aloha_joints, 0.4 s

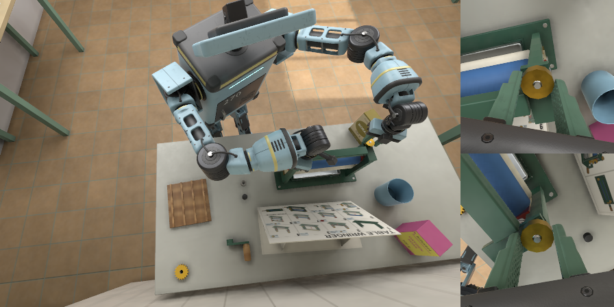R joints 113 15 -85 82 -82 99 -152, 489 -37 1138, 0 0 -100, 64 -76 0, 34. L joints 124 27 -111 60 -69 90 153, 599 258 1138, 0 1 -100, 82 57 0, 34. Torso joints 494. Base. Camera 577 -403 1962, -31 21 -93, 60 80 -2
[2.161, 0.477, -1.934, 1.040, -1.209, 1.579, 2.679, 0.31, 1.975, 0.254, -1.485, 1.422, -1.423, 1.723, -2.655, 0.31, 0.494, 0.000, 0.000, 0.000]

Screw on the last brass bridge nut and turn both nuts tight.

[2.124, 0.484, -1.851, 1.031, -1.272, 1.618, 1.800, 0.23, 2.003, 0.254, -1.522, 1.417, -1.395, 1.698, -1.784, 0.22, 0.493, 0.000, 0.000, 0.000]
